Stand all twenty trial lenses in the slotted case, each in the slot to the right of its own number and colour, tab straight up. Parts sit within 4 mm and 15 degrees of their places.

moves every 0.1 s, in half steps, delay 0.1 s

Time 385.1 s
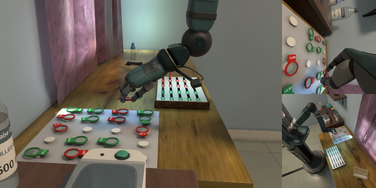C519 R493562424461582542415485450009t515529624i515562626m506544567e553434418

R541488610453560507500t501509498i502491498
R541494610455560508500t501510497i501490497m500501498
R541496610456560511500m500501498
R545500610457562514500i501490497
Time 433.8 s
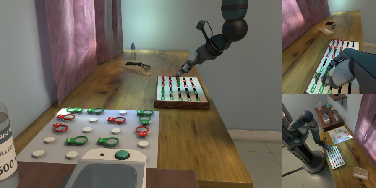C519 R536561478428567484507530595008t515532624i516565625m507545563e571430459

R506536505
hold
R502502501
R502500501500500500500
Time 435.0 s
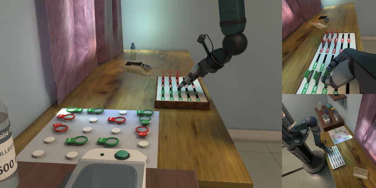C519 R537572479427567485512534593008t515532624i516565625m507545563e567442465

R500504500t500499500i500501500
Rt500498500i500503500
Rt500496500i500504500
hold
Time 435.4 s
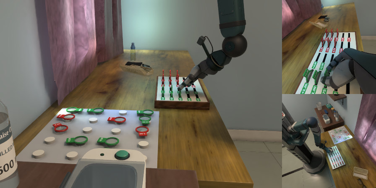C519 R537573479427566485512533593011t515530624i515567625m507545563e567443466

Rt500496500m500500502
Rt500496500m500499506
Rm500498507
Rm500499508
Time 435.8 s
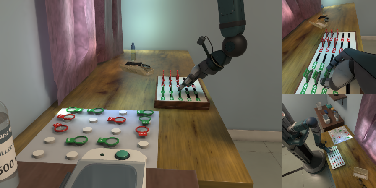C519 R537573479427567485512533593016t515526624i515569625m507544566e567443466

hold
Rm500501503
Rm500500502
Rm500500502
R500496496
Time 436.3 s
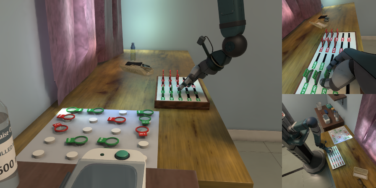C519 R537573479427567485512533593017t515525624i515569625m507543573e567443466

R501488487500498500500
R500486485
R499490488500498500500
R498490495
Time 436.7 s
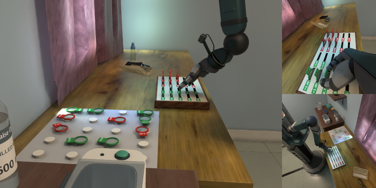C519 R537571477427566484510534594017t515525624i515569625m507543574e567441465

R499486502
R500476504
R501464503t500498500i500501500
R483462488501492498500t500494500i500505500
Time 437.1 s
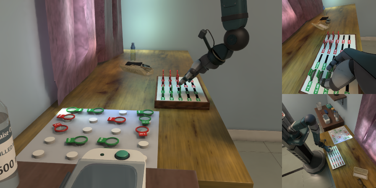C519 R537567477427566484510534594017t515525624i515569625m507543574e568437463

R455470469503478493500
R429482449508464488500
R411490434511454485500
R402496426512450483500
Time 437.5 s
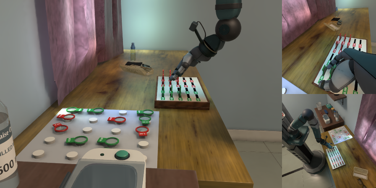C519 R526561469436572474494529595025t515519624i515574625m507543574e568430455

R401498423511452485500
R401496423511454485500
R400496420513452486500
R398498419512454488500
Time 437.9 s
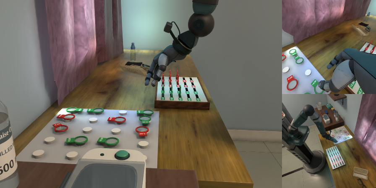C519 R506561453457581461462524590025t515519624i515574625m507543574e562428442

R398498419512456488500
R400498420514456489500
R402498419513456490500
R402498419513458490500
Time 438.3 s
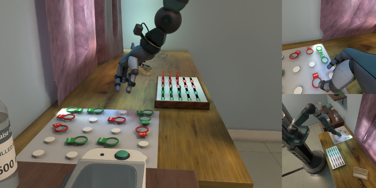C519 R484561436480589458436520574025t515519624i515574625m507543574e557431431

R402500421513460490500
R402500421513460490500
R404502420514460493500
R411516425511464494500
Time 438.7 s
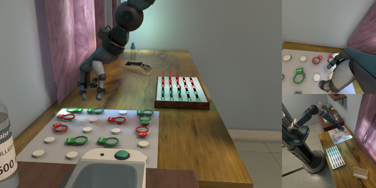C519 R463561419500594465417520553025t515519624i515574625m507543574e549440422

R420540434511470496500
R447554457508480497500
R478554481503492499500
R496538498
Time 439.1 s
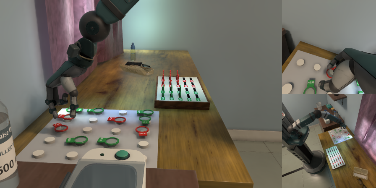C519 R449570407510595472409521537025t515519624i515574625m507543574e542459415

hold
R502504501
hold
Ri500501500
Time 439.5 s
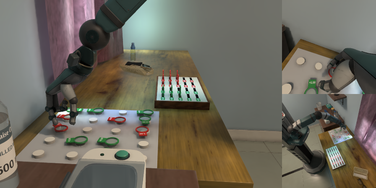C519 R449573407509596472409520537025t515519624i515574625m507543574e541463415

R497500503
R491500505499502502500
R487500505
R484498506499502502500
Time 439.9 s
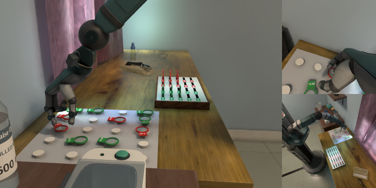C519 R448573408509595472409519538026t515519624i515575625m507543574e541464415

R489512504
R497530503500502500500
R499538502
R500534500
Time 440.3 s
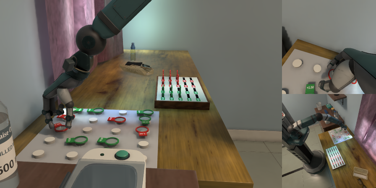C519 R446577408508595471410519539026t515519624i515575625m507543574e540469415

R504520506
R510506513
R510500513
hold
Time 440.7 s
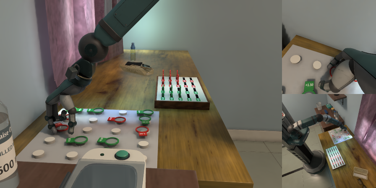C519 R447581410508595471410519539026t515519624i515575625m507543574e540472416

R500494500
R499486497
R502482516497510503500
R506484546490528509500
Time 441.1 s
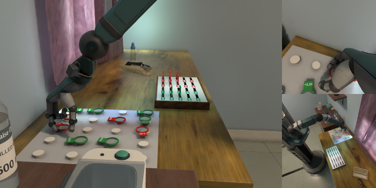C519 R447579410507595471410519540026t515519624i515575625m507543574e540470416

R509492563484538512500
R512504567483540514500
R508516550487530510500
R503522523494514504500
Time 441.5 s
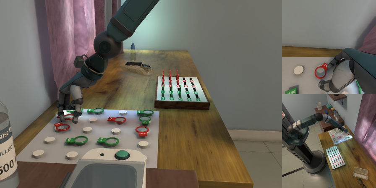C519 R449579423489591461422517561026t515519624i515575625m507543574e541465422

R493518501494510504500
R480508491486520507500
R474502484482524512500
R474502480480524515500
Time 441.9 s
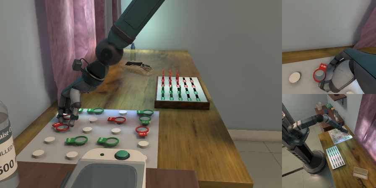C519 R445581423480587455430519569026t515519624i515575625m507543574e541469423

R477502479486516518500
R482502477492508518500
R492506479503496523500
R501508483516482527500
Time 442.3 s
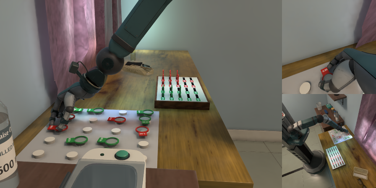C519 R440582418464579450434516573026t515519624i515575625m507543574e540472421

R504504486535464509500t500499500
R503498493551446479500
R500492496558438469500
R498494495556432472500
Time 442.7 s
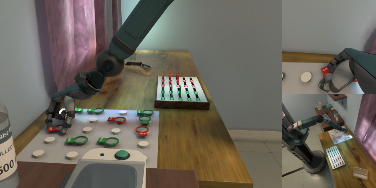C519 R441583416480592466414500550026t515518624i515575625m507543574e540473419

R496498494554430482500
R496500494552430492500
R497500492551430499500
R500498491550430505500
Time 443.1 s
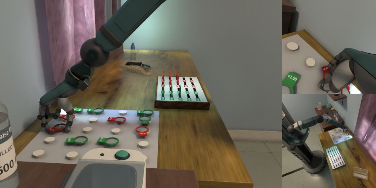C519 R441583416500600502400500499026t515518624i515575625m507543574e540476418

R505500494552432512500
R507500494555432520500
R509502495557436530500
R513508495558442541500
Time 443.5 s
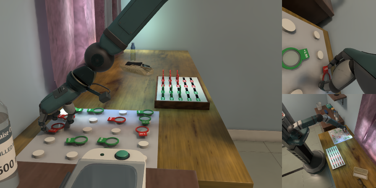C519 R441582416478590537414500450026t515518624i515575625m507543574e540473415

R515508496551456543500
R516510498537472536500
R517506501522486525500
R523504502
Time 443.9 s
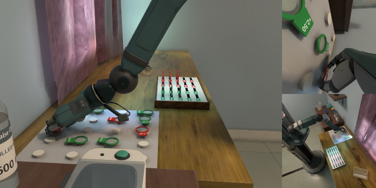C519 R443583416443563552432499427026t515518624i515575625m507543574e540473413

R526502505503498503500
R525500507502500501500t501501500i500499500
R515500505t501502500i500498500
R500500496498500499500t501506499i501494499m500500498
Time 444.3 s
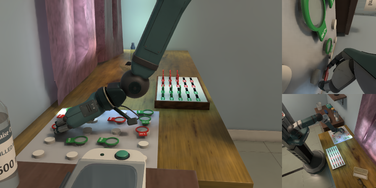C519 R448583416440560553433499426026t515518624i515575625m507543574e540472413

R492500492t500502500i500498500m499500500
R495500496t500505499i500495499m500500499
Rt500500501i499500500m500500501
Rt500504500i500496500m500500499
Rt500499500i500500501m500500501
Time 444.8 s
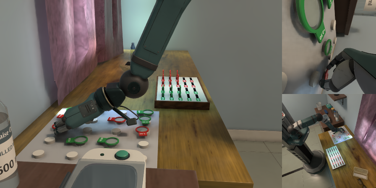C519 R448583415440561553433499425019t515523624i515570625m506543573e540472412

R498500499i500501500
R494502499499500502500t500499500i499500500
R494502499t500503501i500495500
R497500501499500502500i500496500
Rt500504500i500495500
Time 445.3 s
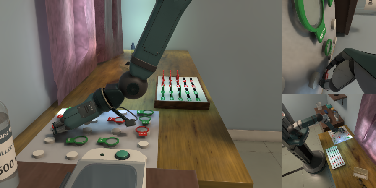C519 R447583415440560552433498426019t515523624i515570625m506543574e540473412

Rt500505500i500495500
Rt500505500
Ri500495500
Rt499500500i500499500
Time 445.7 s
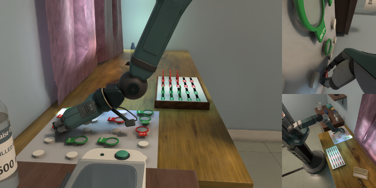C519 R447583415440560552433498426011t516528625i515564625m506543574e540473412

Rt500504499i501495499m500500499
Rt500508498i501492498m500500497
Rt501511497i501490497
R500492500m500500497
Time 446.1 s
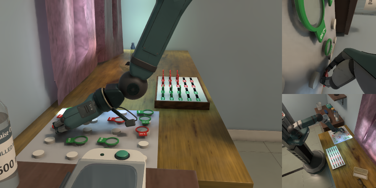C519 R447583415440560552433498426009t515529625i516562626m506543573e540473412

R500480500t501512497i502489497m500500497
R503446503497502501500t501511497m500500497
R510406511494504499500m500500497
R528396536486514498500m500500497
